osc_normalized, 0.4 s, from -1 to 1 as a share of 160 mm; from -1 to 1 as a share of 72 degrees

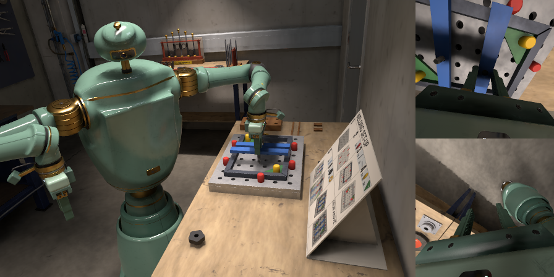R 366 -359 172, 1 0 -100, -100 1 -1, 50. L 405 330 102, -1 0 -100, 58 -81 -1, 30. Base. Camera 1194 -438 674, -75 51 -42, 60 79 -10

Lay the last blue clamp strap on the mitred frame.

[0.000, 0.000, 0.000, 0.000, 0.000, 0.000, 0.10, -0.001, 0.002, -0.057, 0.000, 0.000, 0.000, 0.64, 0.000, 0.000, 0.000]
